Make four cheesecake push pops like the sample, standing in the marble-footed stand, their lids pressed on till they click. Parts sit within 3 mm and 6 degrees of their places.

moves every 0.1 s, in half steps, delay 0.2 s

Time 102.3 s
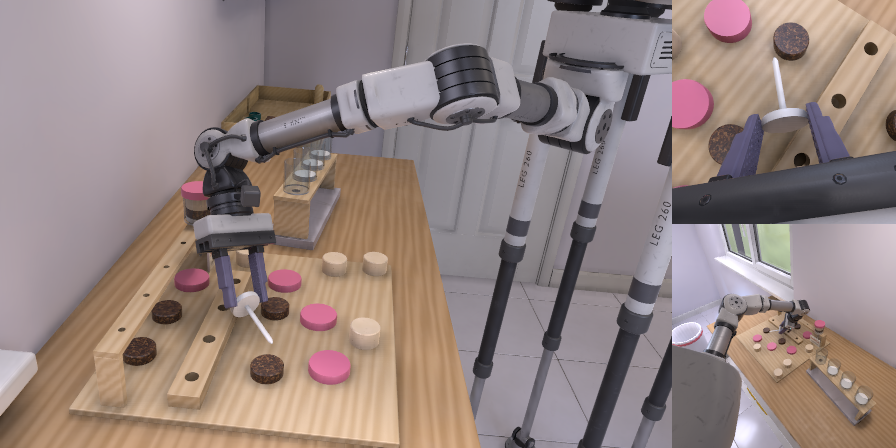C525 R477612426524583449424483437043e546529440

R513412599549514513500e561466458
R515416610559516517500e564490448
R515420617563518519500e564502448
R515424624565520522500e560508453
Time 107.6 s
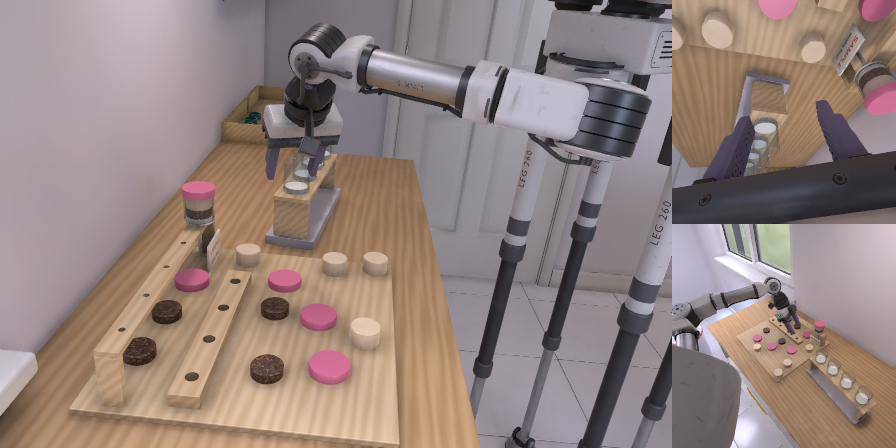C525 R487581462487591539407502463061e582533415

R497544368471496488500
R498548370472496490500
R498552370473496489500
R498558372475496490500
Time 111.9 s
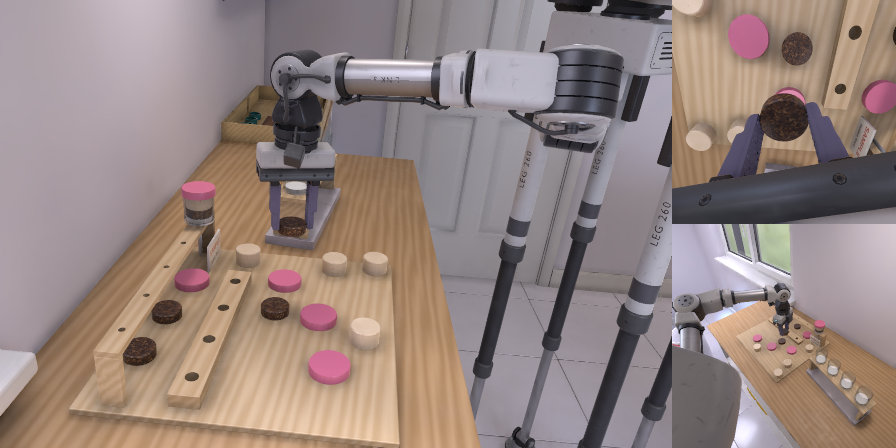C525 R490592457500600499402500479042e573524421

R509466630500520500500e447510528
R509468630502520499500e442502536
R509468630502520499500e441488546
R509468630500520500500
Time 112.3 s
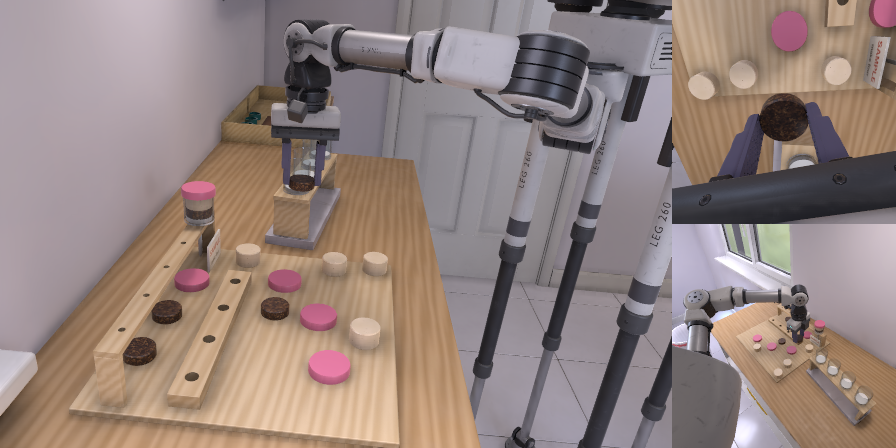C525 R492585481500600499400500492042e566524426

R510472632500520500500
R508474633500520500500
R508478633500518500500e432500575
R507480632500516500500e427522579
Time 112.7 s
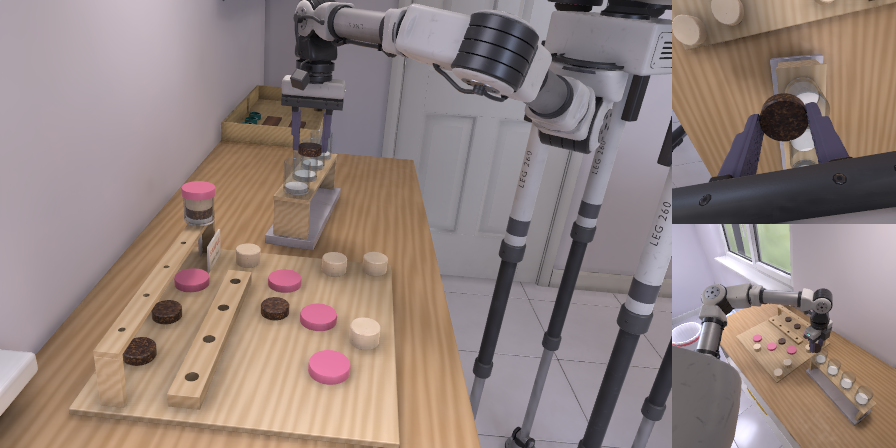C525 R494579509500600499400500506042e553520437

R509486630502516499500e433518584
R510488632502514499500e444502594
R510496632500512500500e451498601
R508504626501510502500
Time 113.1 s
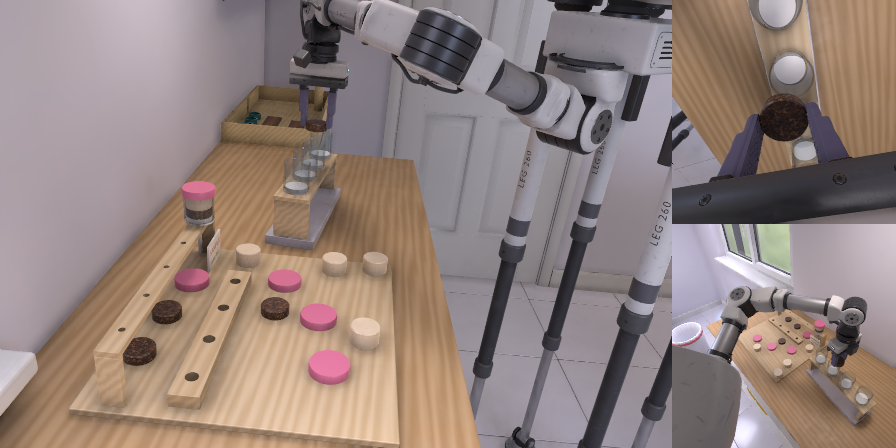C525 R496575537501600499402501518042e538522455

R507516605501508502500
R505528578
R504530546
R502526518
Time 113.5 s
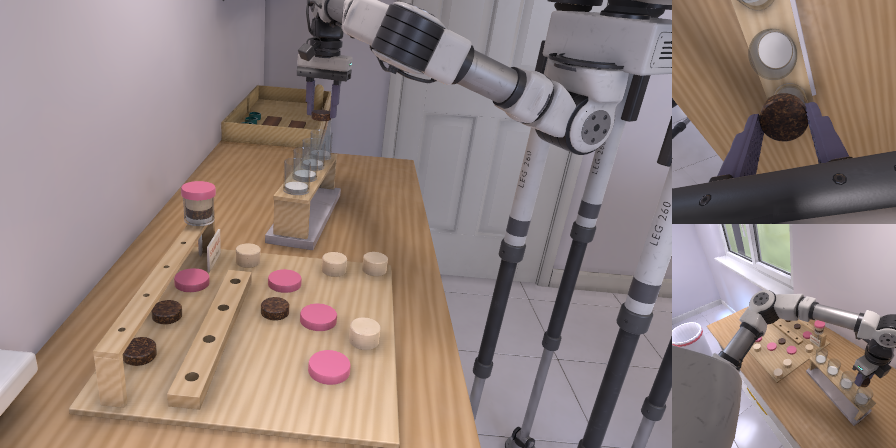C525 R498577561500600498403501525042e529522476

R501514504
R500506500
hold
hold
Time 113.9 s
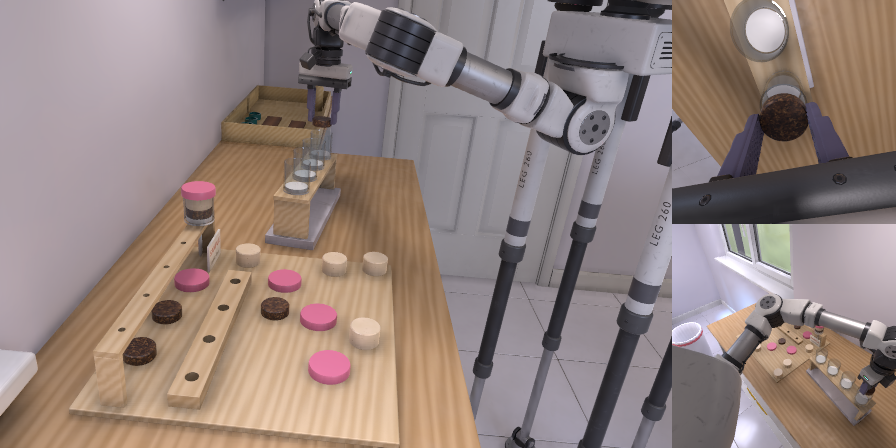C525 R498582566500600499403500525042e527524480

R499512498
R499524498
R500526500502500499500
R500520500
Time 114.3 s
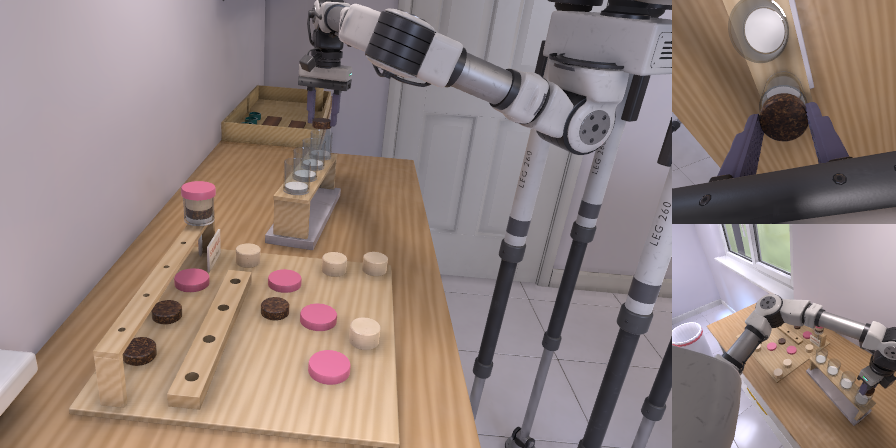C525 R498584565500600499403500525042e527524480

R500512500
hold
hold
hold
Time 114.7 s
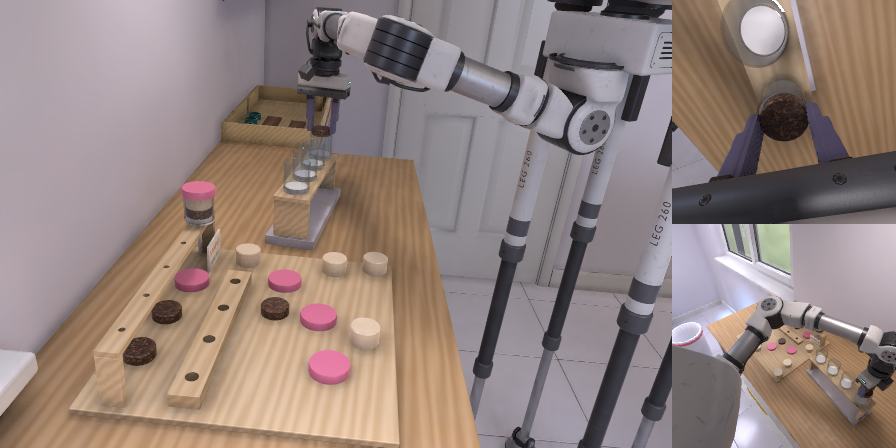C525 R498587565501600499403501525042e527527480

R502500499500500500515
hold
hold
hold
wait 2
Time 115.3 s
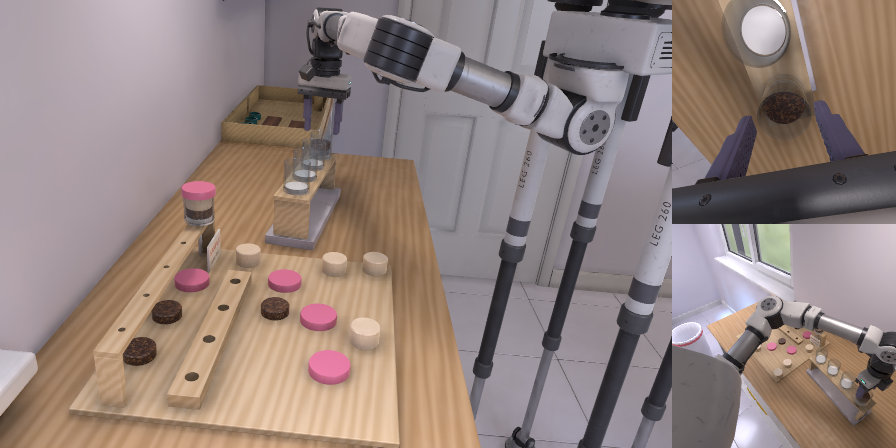C525 R498587565501600500403501525057e527527480

hold
hold
hold
R499488498
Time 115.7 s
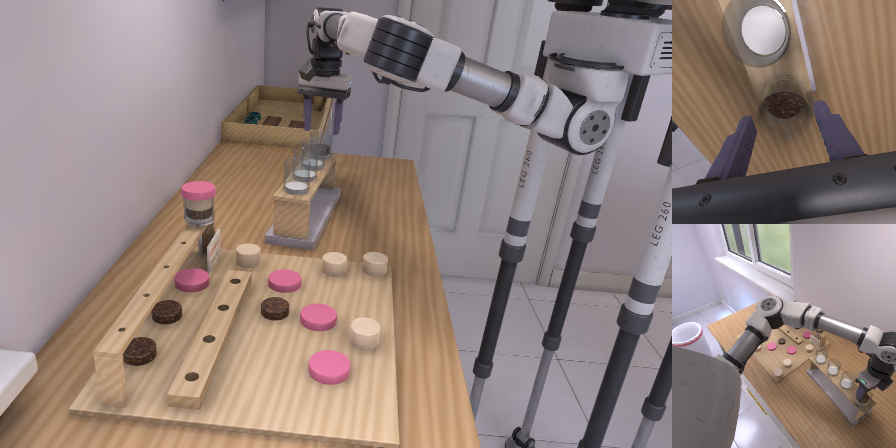C525 R498587565501600499403501525057e527527480

R498474494
R497462473500502500500
R495458446500506500504
R491464410500512500500
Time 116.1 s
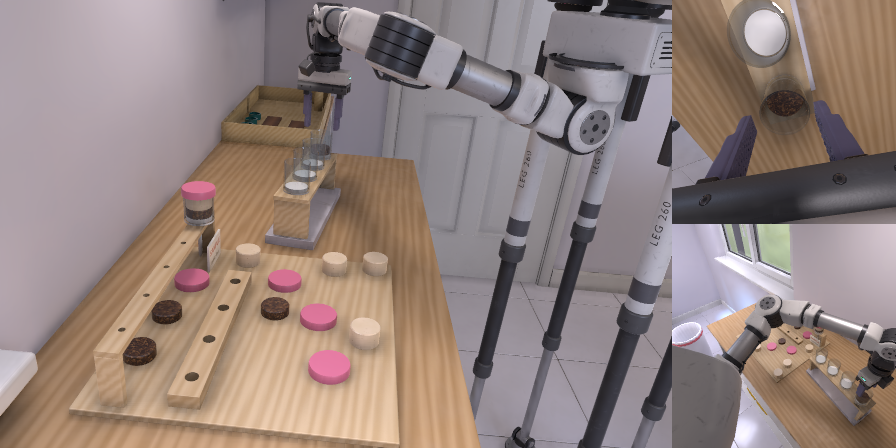C525 R498584564501600499403501525057e527525479

R489474388500516500500e533500409
R487488375499520498500
R487496370499522498500
R487504370500524500500
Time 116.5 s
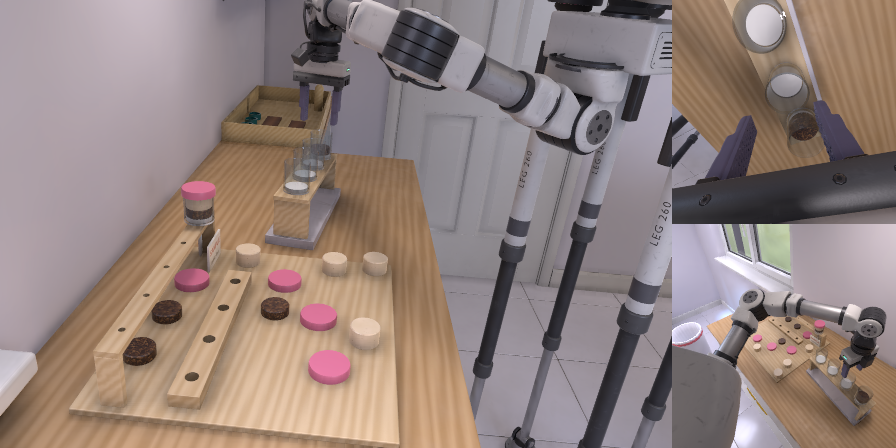C525 R496577544500600500406500534061e533523465

R488508372500528500500
R488514372499530498500
R487518370499528498500
R488522372500528500500
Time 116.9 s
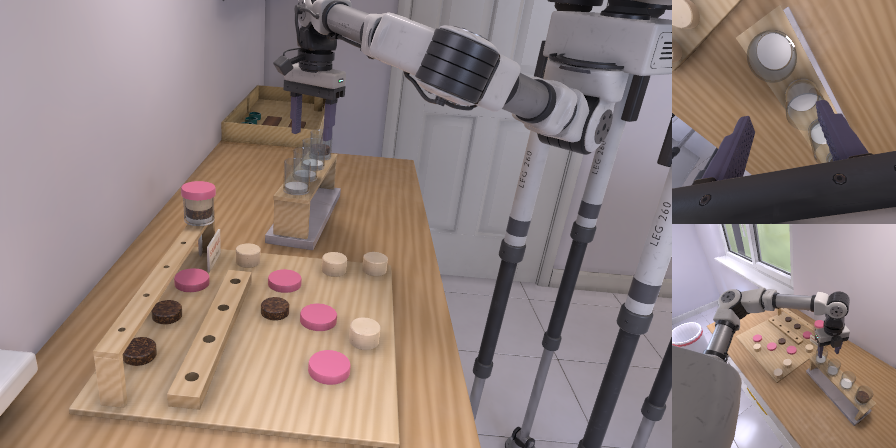C525 R493577517500600500414500552061e543526445

R487524375498530501500
R487528375498530501500e551536447
R487532375500530500500
R487538375500528500500
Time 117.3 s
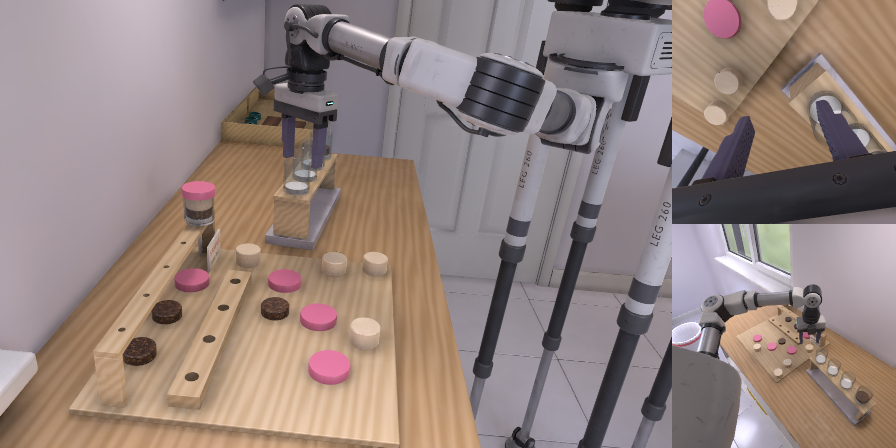C525 R490582490500600500428500569061e555532430

R488542376500528500500
R489548381498526501500
R489554385498524501500
R489564392499520498500
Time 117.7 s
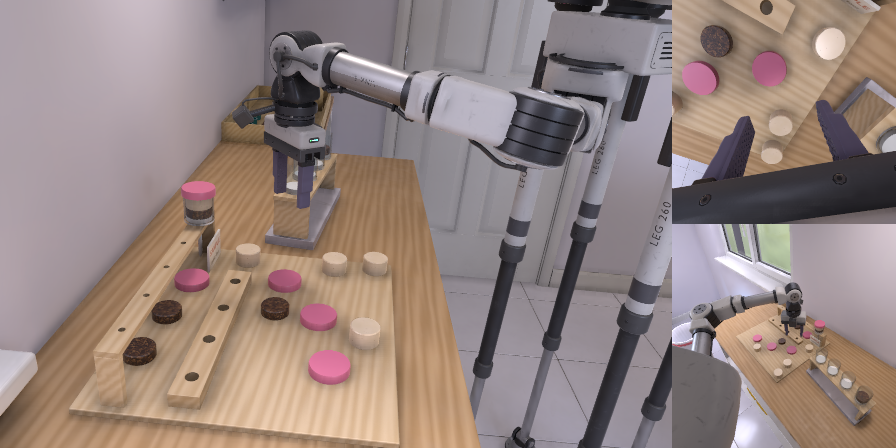C525 R488591464501600501443500582061e566540421

R489568402500516500500
R493570428498510501500
R496566454498506501500
R497550478
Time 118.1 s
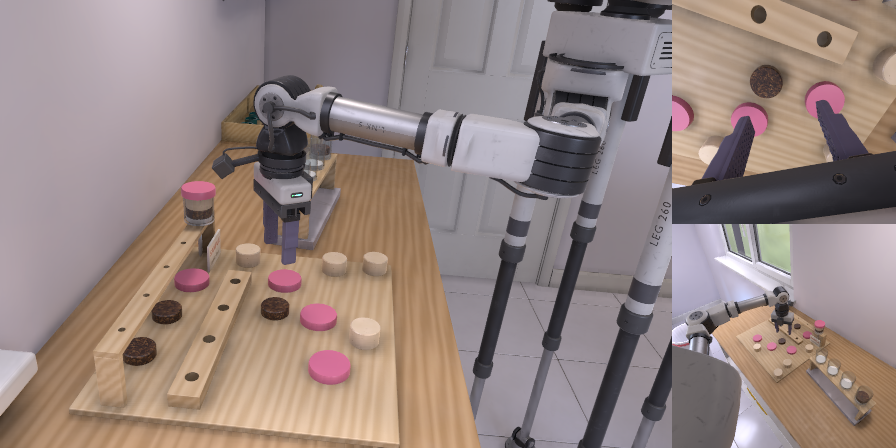C525 R486605442501600501455500589061e572547417

R497532492
R499514498
hold
hold
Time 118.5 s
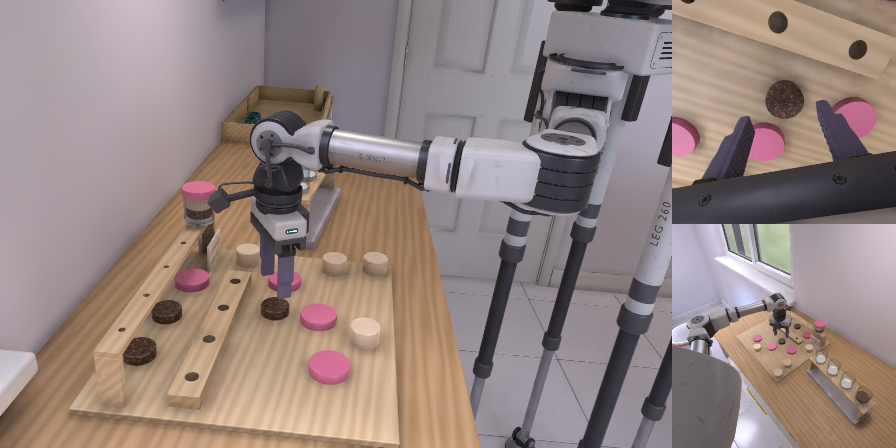C525 R485614438501600500457500590061e573552416

R500500500
R500504500
R501526502
R501548502
R500552500
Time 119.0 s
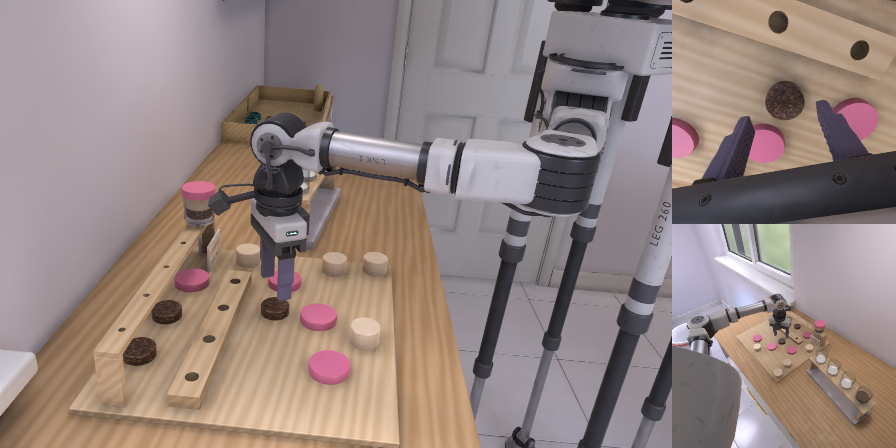C525 R485615438501600500457500590061e573553416

R500540500
R498522501
hold
hold
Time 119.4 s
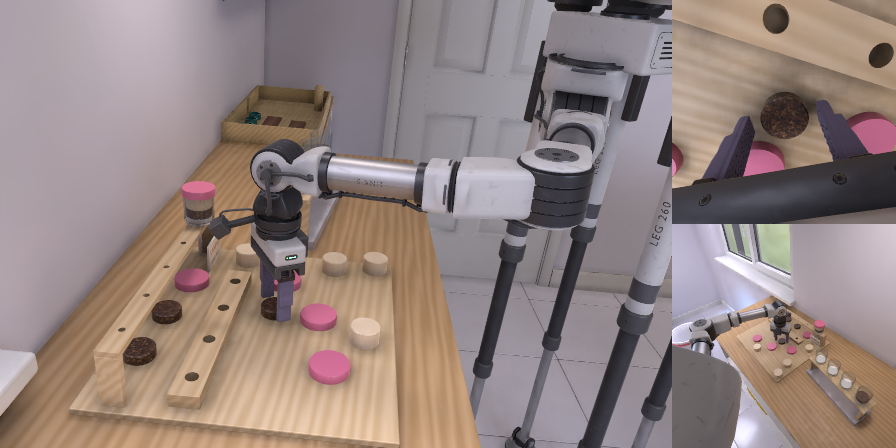C525 R485625438501600500457500590061e573557416

R502500499500500500475
hold
hold
hold
hold
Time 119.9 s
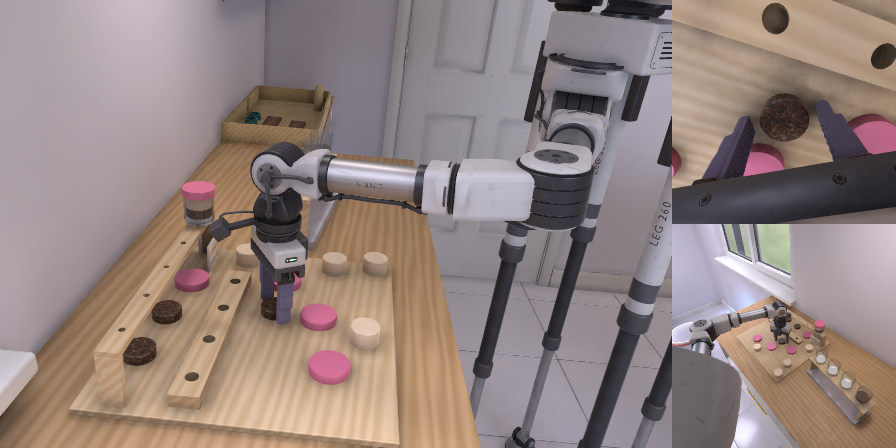C525 R485625438501600500457500590056e573558416

hold
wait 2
R500486500
R501470504
R501444516
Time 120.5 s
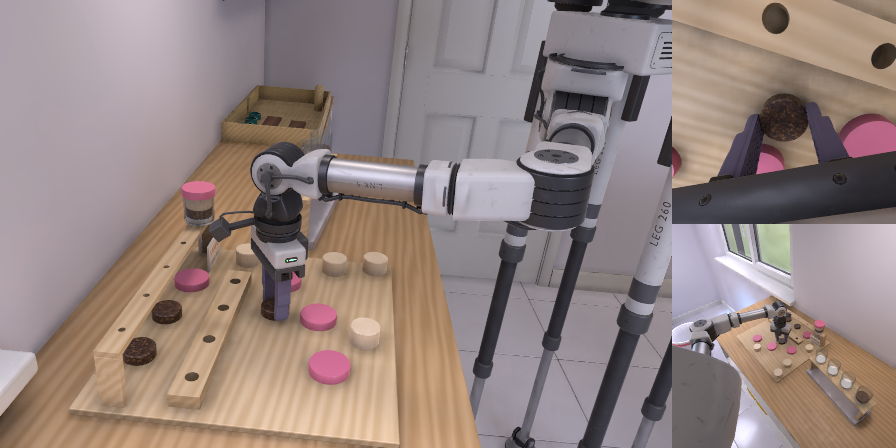C525 R485625438501600500457500590042e573558416

R502424532e496472501
R505412559
R507412584
R508418600
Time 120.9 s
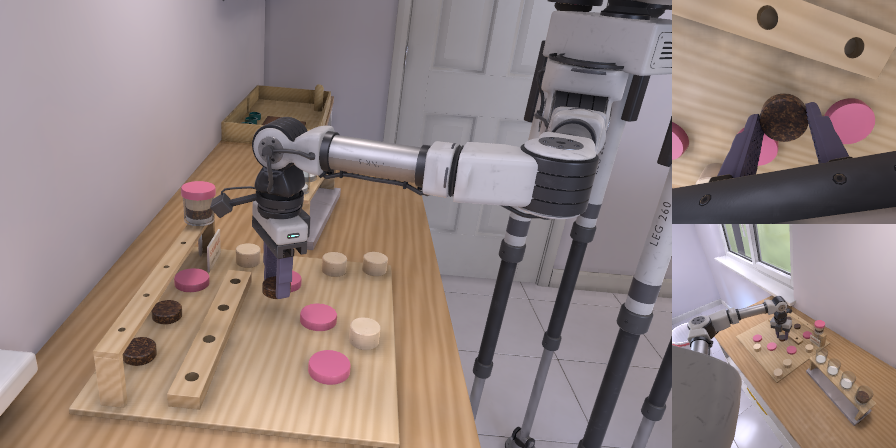C525 R486614441500600500457500590042e573553416

R508426607
R509434612
R508440614
R510446618
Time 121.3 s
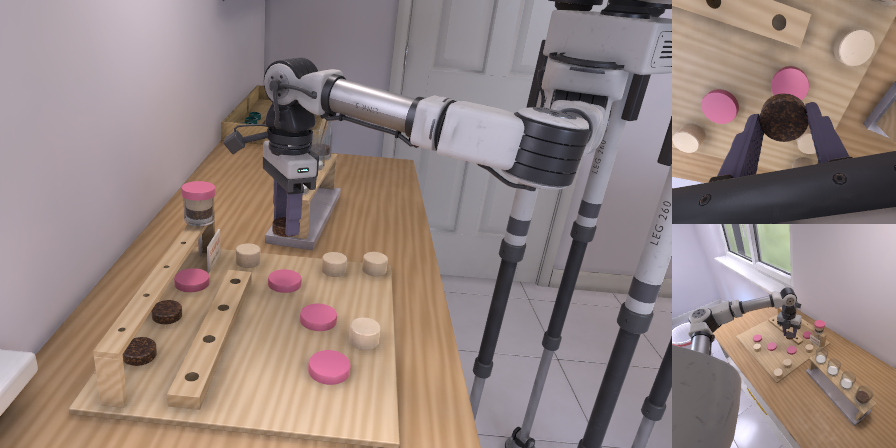C525 R487596461500600500457500590042e567544419

R511452619
R511456622
R509458623
R510462625
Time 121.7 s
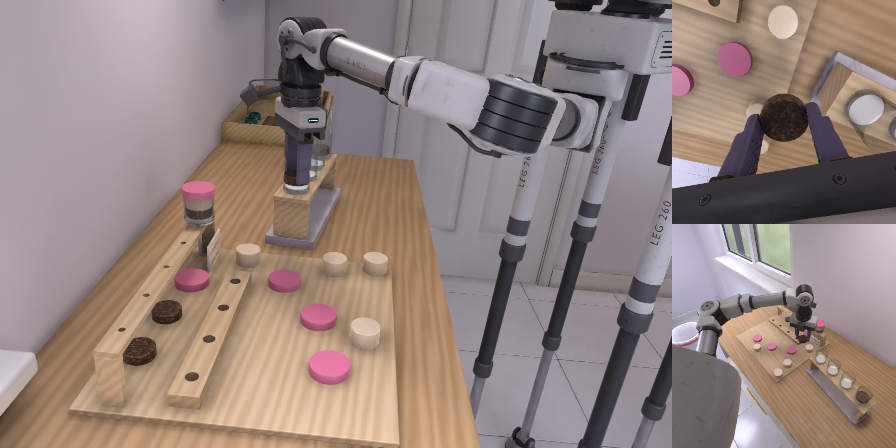C525 R489585485501600500457500590042e557536427

R510468625
R511476627e443484573
R511482627e444488579
R509492623e448492582
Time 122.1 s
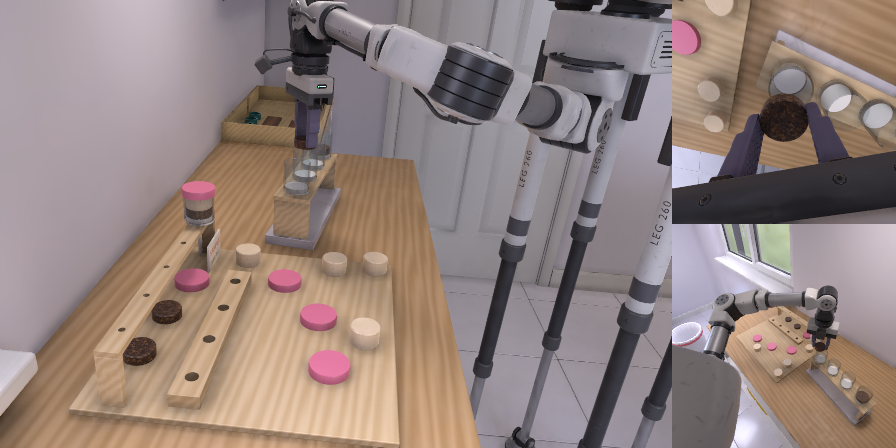C525 R492577512501600500457501590042e545530440

R509502616
R508520593
R507534565
R503534534
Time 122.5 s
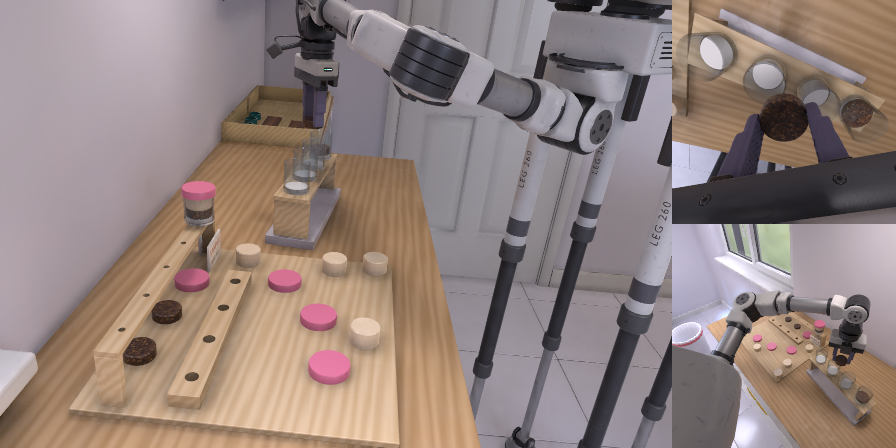C525 R494575538501600499456501590042e534528458

R500526514
R499514503
hold
hold
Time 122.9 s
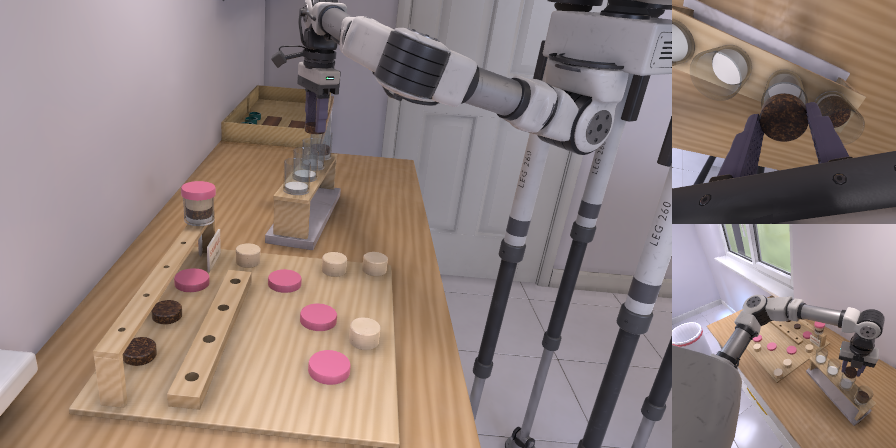C525 R495581547501600500457501590042e530530464

hold
R500514500
R499526498
R499528498
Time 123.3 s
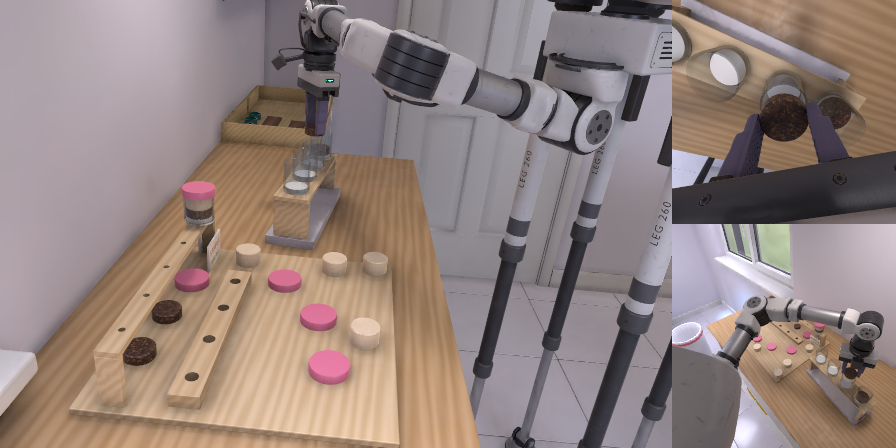C525 R495582547501600500457500590042e530530464

R499520498
R500510500
hold
hold
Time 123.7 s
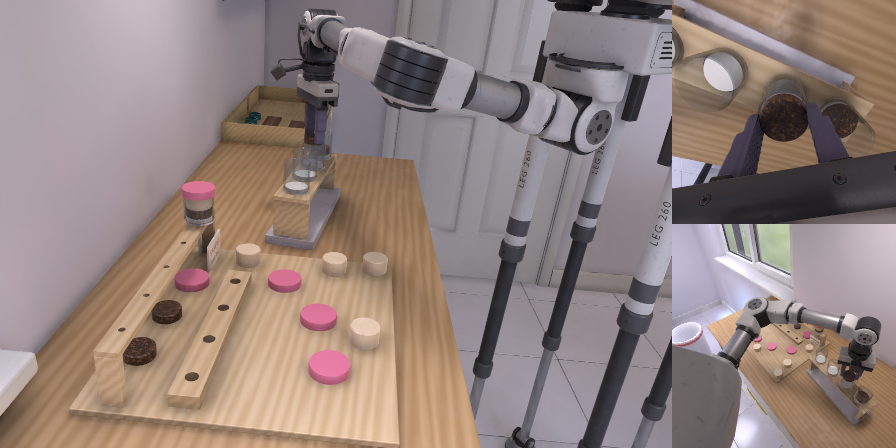C525 R495587547501600500457501590042e530532464

R500500500500500500515
hold
hold
hold
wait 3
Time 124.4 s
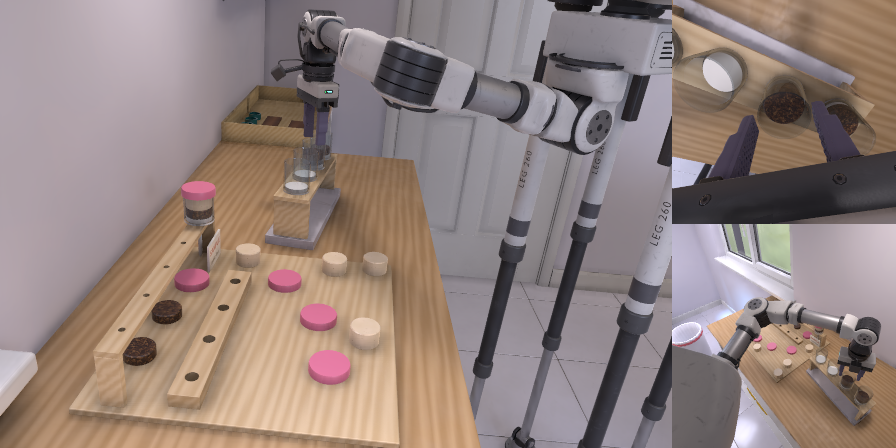C525 R495587547501600500457501590057e530533464

hold
hold
R500498500
R501488497
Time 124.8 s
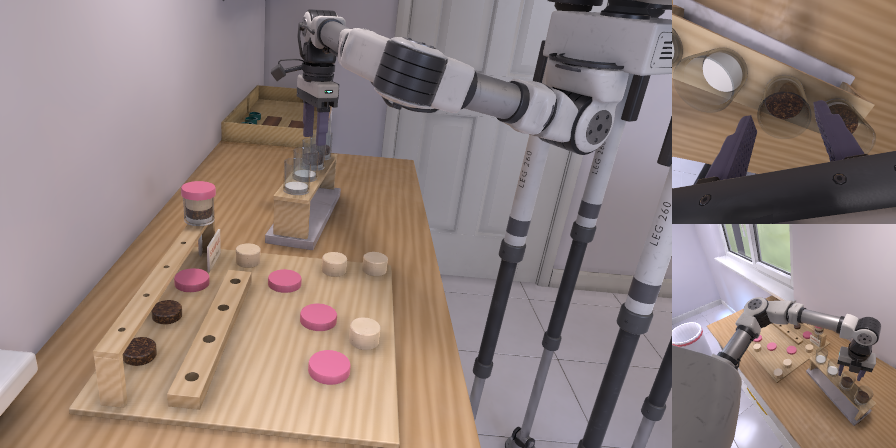C525 R495587547501600500457501590057e530533464

R500476493
R494464473499500503500
R487460447498502508504
R479470413497504514500
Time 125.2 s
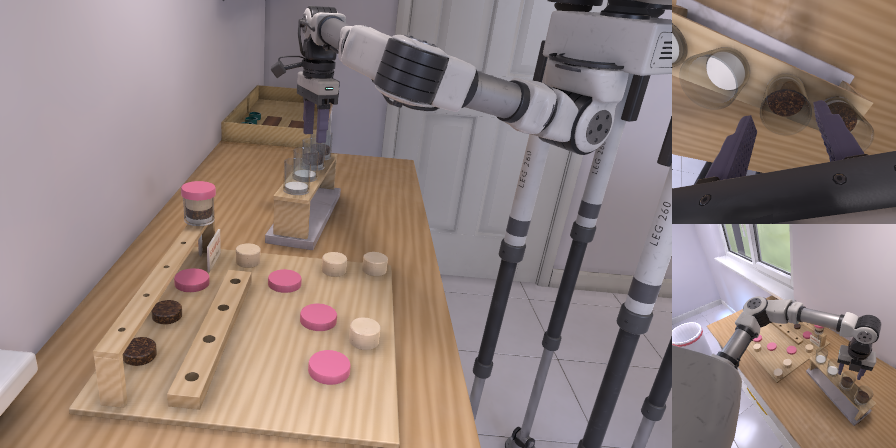C525 R495585546501600500457500590057e530531463

R473484386496506519500
R469498372495506525500
R465508370491508527500e567510408
R463516371491508530500
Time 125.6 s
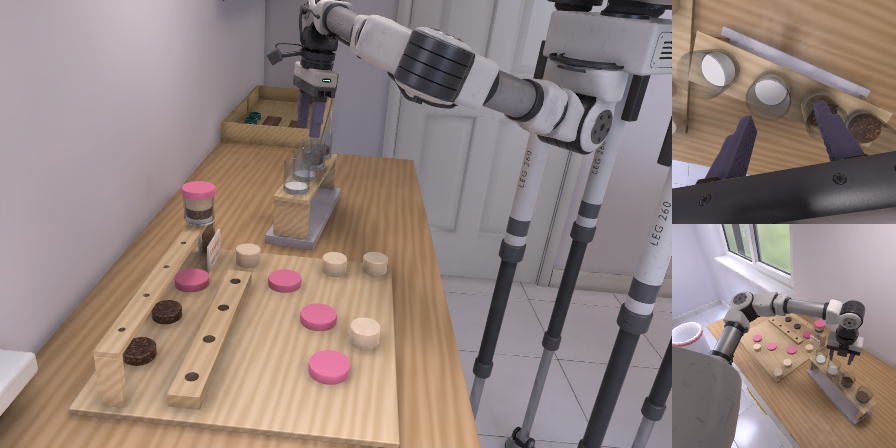C525 R490578529491600498459498591057e538528451

R464520373490510533500
R464524373490510533500
R463528374489508534500
R463532374487508535500
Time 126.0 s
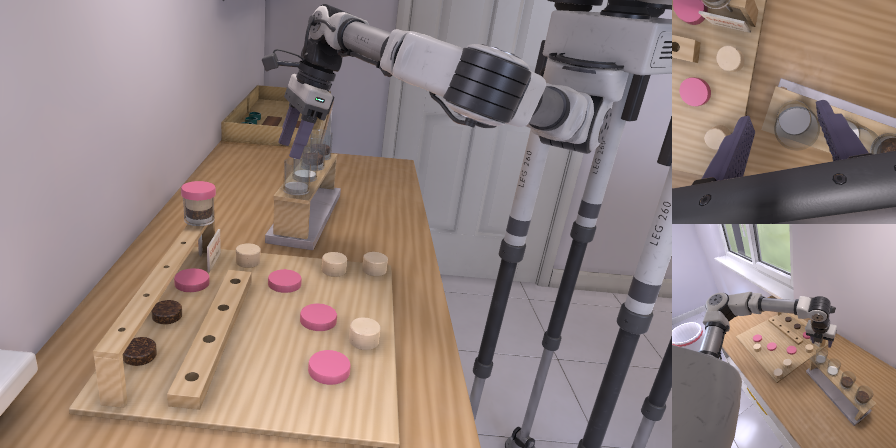C525 R483581502469595494466495594061e554531432

R462534377487508535500
R460536378489508534500
R459540379488508532500
R458548382488506529500
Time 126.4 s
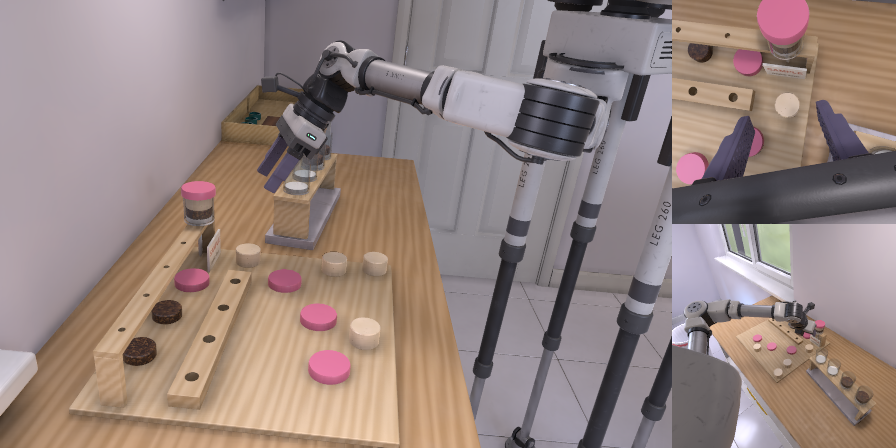C525 R475588476446584490473495596061e571538418

R459552386488506529500
R457558394490504525500
R456564404492504520500e523562495
R459566426494502513500e506554501
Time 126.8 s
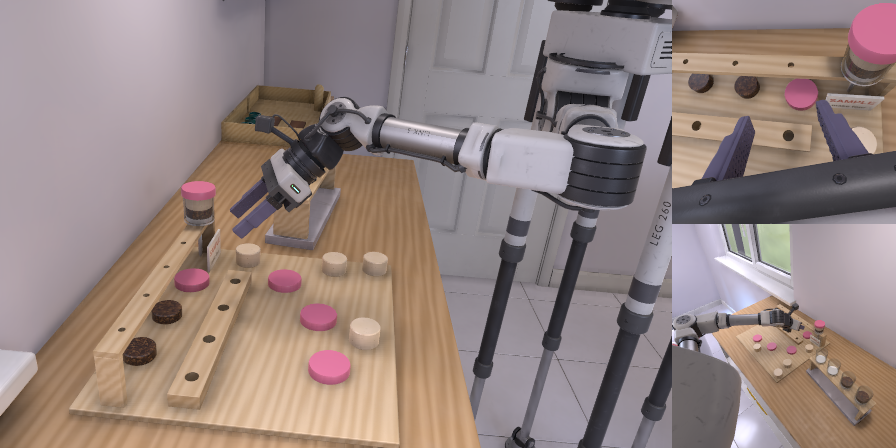C525 R466597451428569487480498598061e585550411

R467560450497500509500e498546504
R475544473
R483528489
R492514498
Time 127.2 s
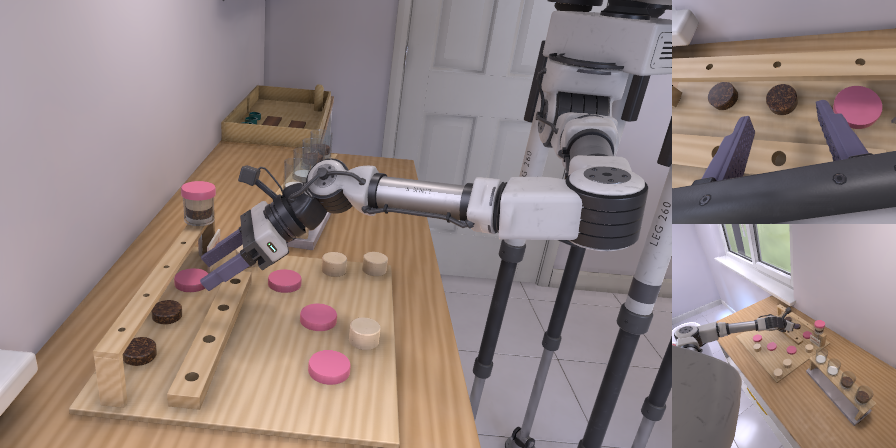C525 R458611435421560485482500598061e588562411

R496506501
hold
hold
R479514497
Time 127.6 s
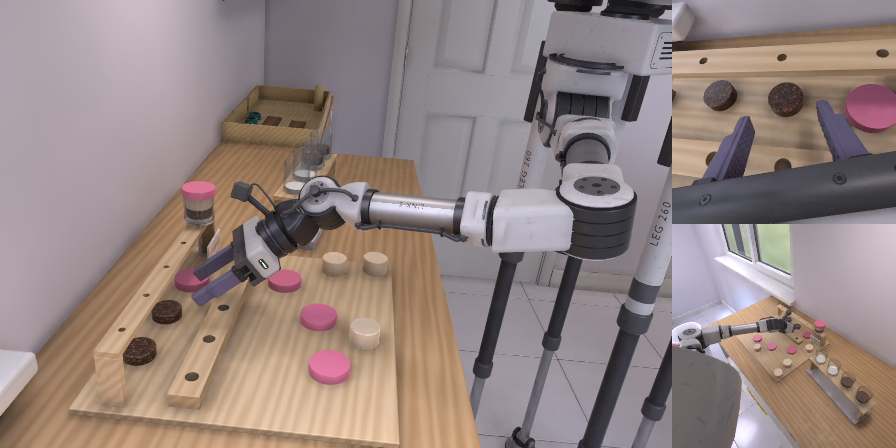C525 R455614433421559485481500598061e586565412

R460526493
R454534492
R461530492
R470522494
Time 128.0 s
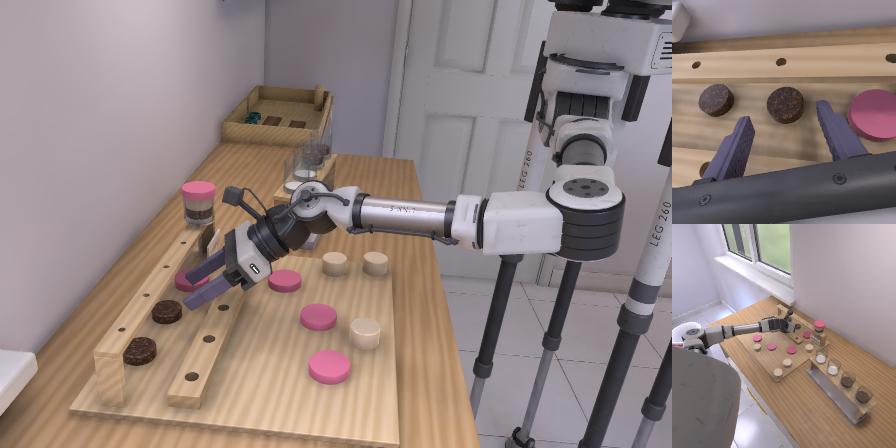C525 R451617433421559485481500598061e582566413

R476516496
R486510497
R494504499
hold
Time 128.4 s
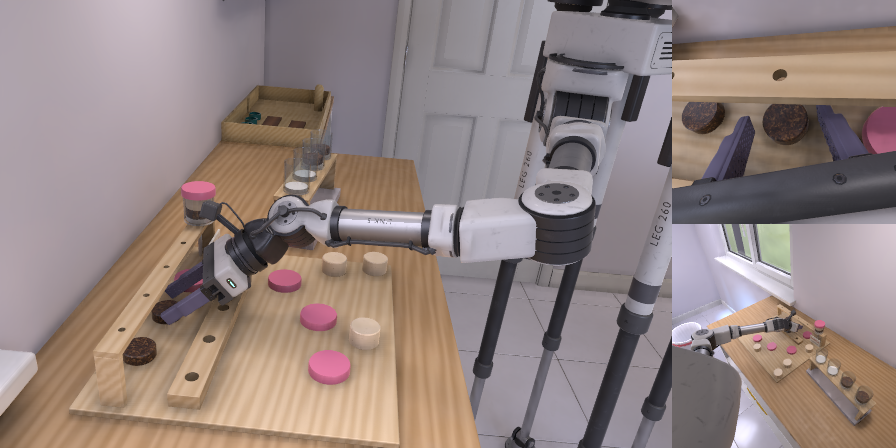C525 R444623432421559485481500598061e576569416

R500500500500500500475
R500500500
hold
hold
hold
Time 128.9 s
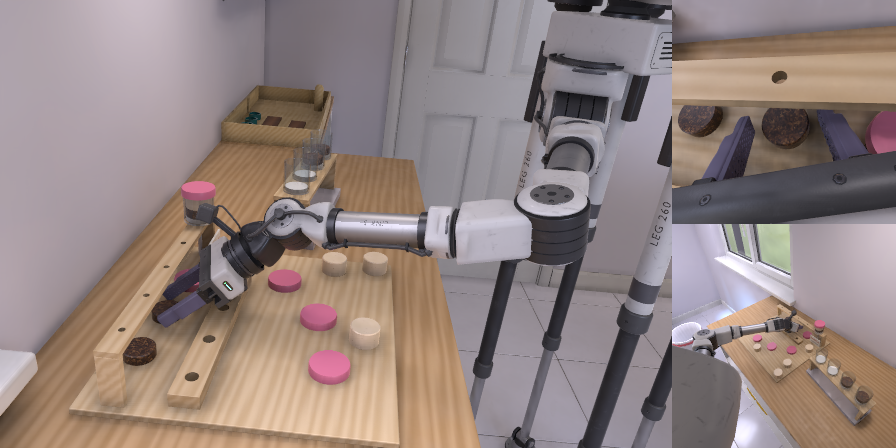C525 R443623431421559485481500598061e576570417

hold
hold
hold
R509490499
R521476499e517478489
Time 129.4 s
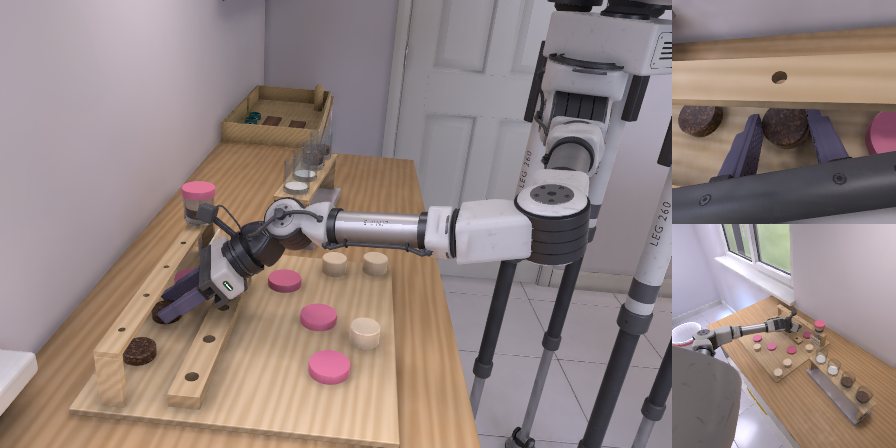C525 R443623431421559485481500598042e576570417

R539460498
R555450497
R550446496
R537446498
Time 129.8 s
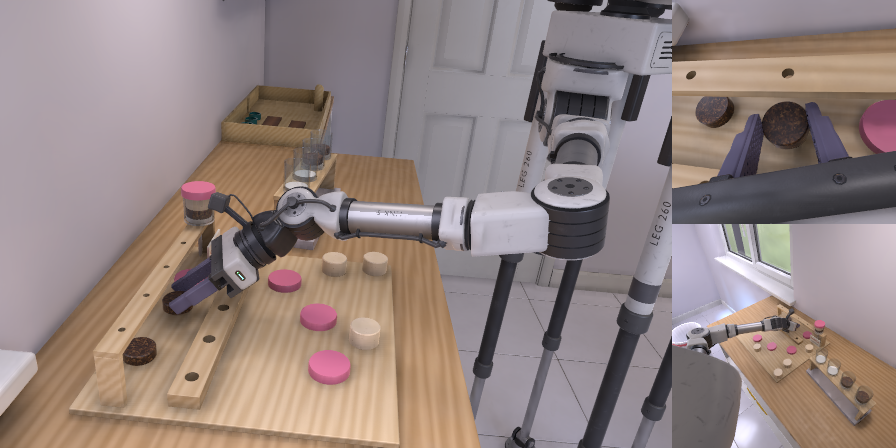C525 R449617431421559485481500598042e580566414

R517434501e518446491
R507420503500502500500
R508414519499508496500
R517414541499514491500
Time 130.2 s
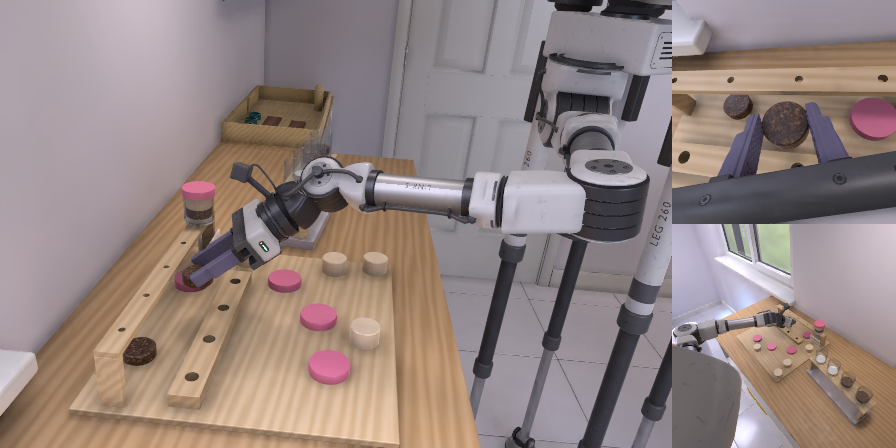C525 R456604431421559485481500598042e588558411

R529420574498524487500
R540428601499536484500e511412510
R548436617499546484500
R552446624499554484500
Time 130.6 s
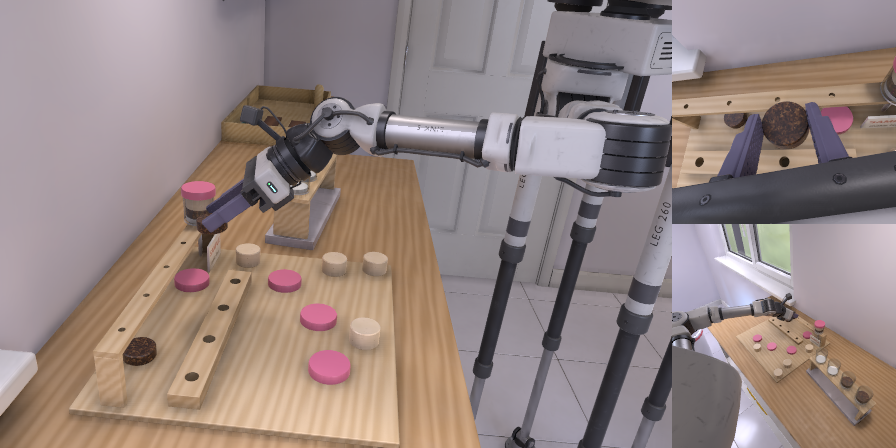C525 R461586441424564495495502600042e589542411

R553454628501558487500
R554458630505562492500
R556464633506562498500
R556470633508562502500
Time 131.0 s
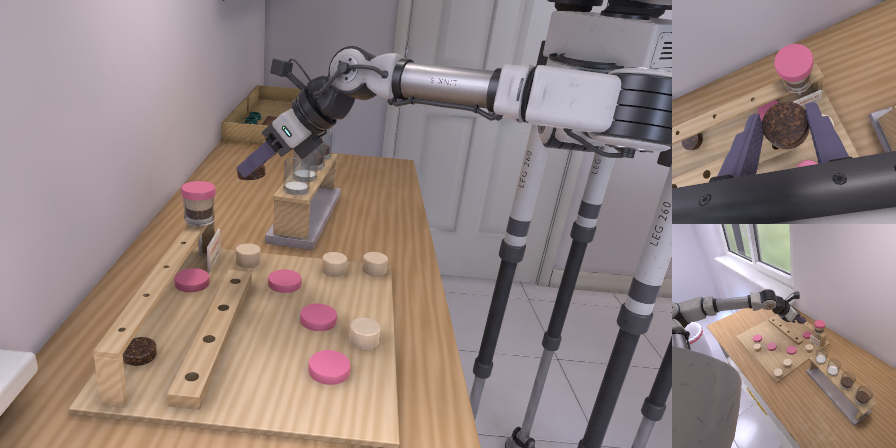C525 R472575467434572522533501594042e591530413

R555476636510560505500
R555484636511556510500
R555496631513546513500
R553508621513538513500
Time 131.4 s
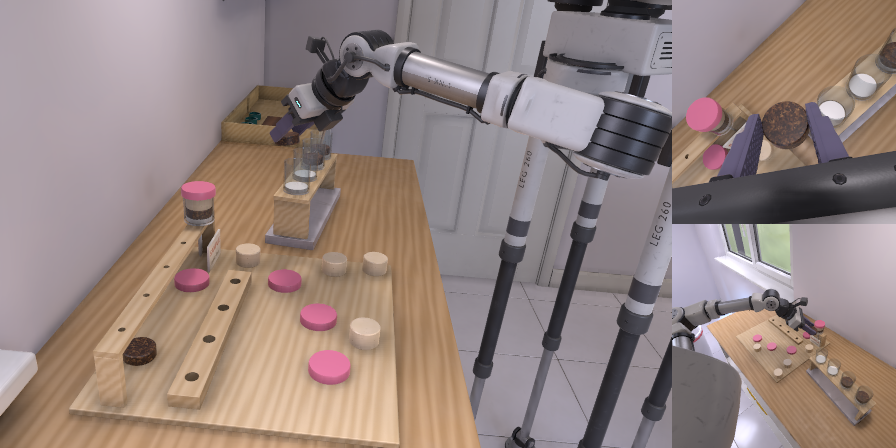C525 R484568495449568552570498571042e588538412

R542524597509526511500
R529538570506516506500
R515540538
R506530513
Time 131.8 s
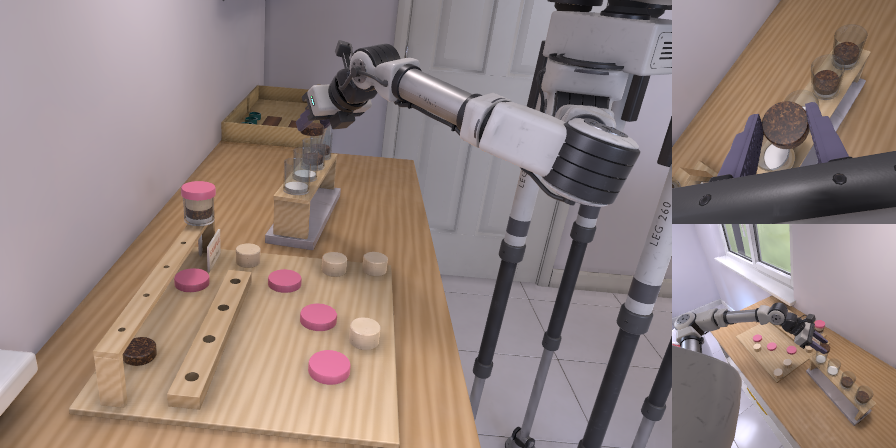C525 R494571519458560568585500553042e581547413

R504516502
hold
hold
R499500498
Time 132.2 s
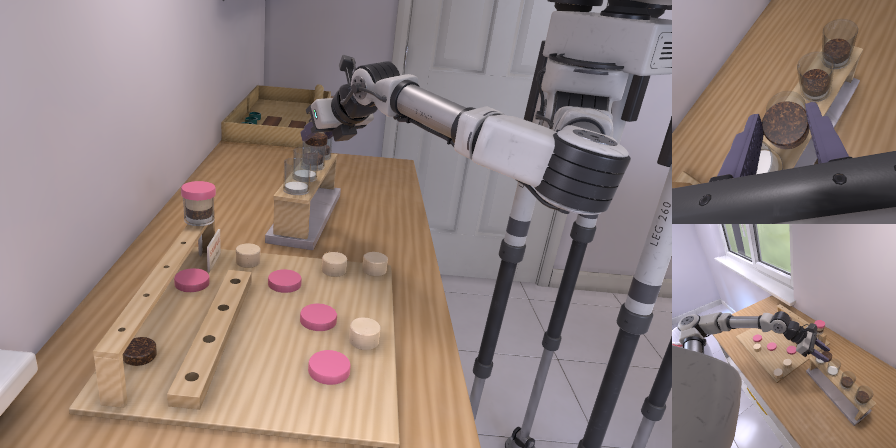C525 R496576522459559570586499551042e579550413

R497502502
R486510519
R474520536501500502500
R475524538
R481522529
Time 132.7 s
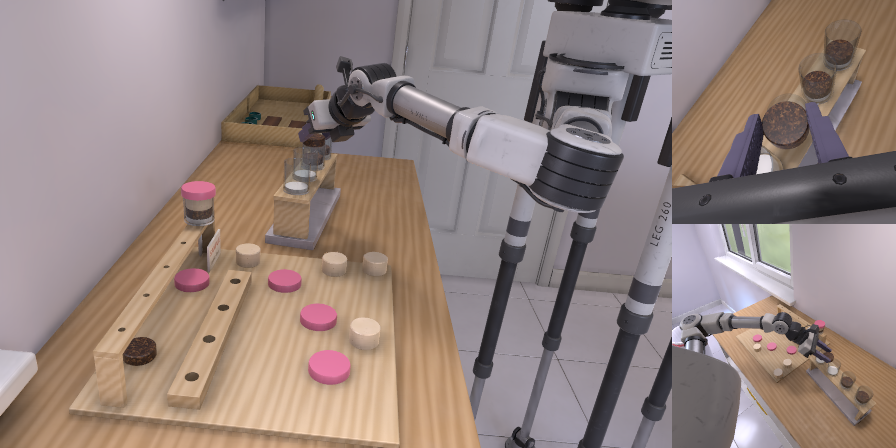C525 R494578524459559570586499551042e577550414

R491520515
R498518504
R500514500
R500512500
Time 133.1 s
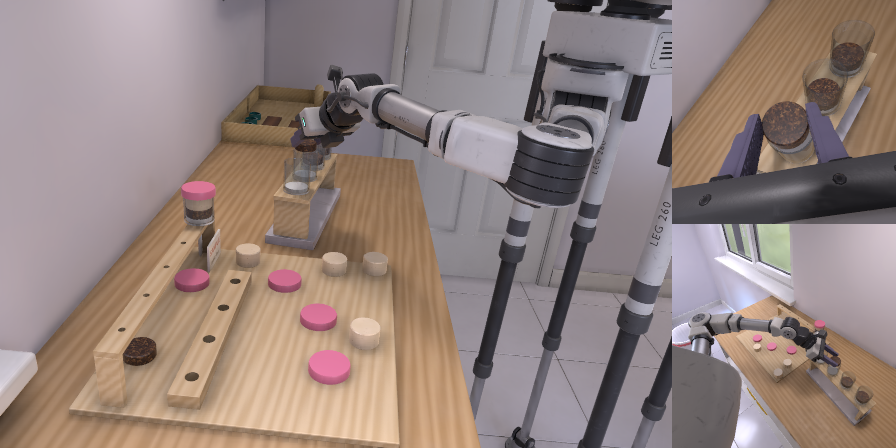C525 R490583530459558570586500551042e570550417

hold
hold
hold
R500500500498500501515
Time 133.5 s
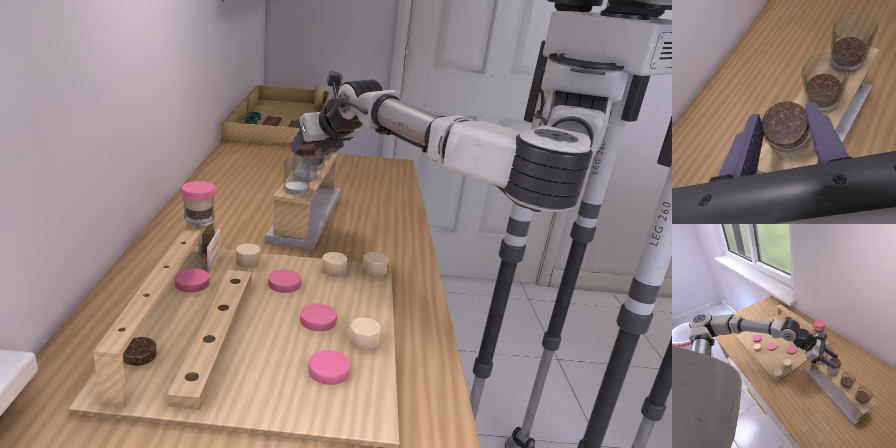C525 R490585530459558570586500551042e570552417

hold
R500500500500500500500
hold
hold
hold
